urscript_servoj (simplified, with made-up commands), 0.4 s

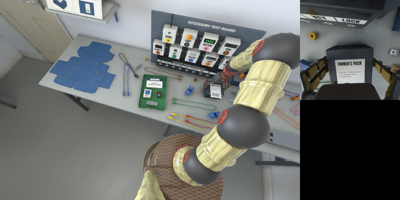R joints 27 31 30 85 1 35 -21, 567 -272 41, 0 1 -100, -11 -99 -1, 132. Torso joints 188. Base. Camera 39 191 908, 43 2 -90, 5 -100 0
servoj([0.4725, 0.5328, 0.5153, 1.4874, 0.0108, 0.6026, -0.3716])
rq_move(0)
set_torso([0.188])
set_base([0.000, 0.000, 0.0000])

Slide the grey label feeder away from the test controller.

servoj([0.4729, 0.5337, 0.5150, 1.4867, 0.0115, 0.6042, -0.3725])
rq_move(39)
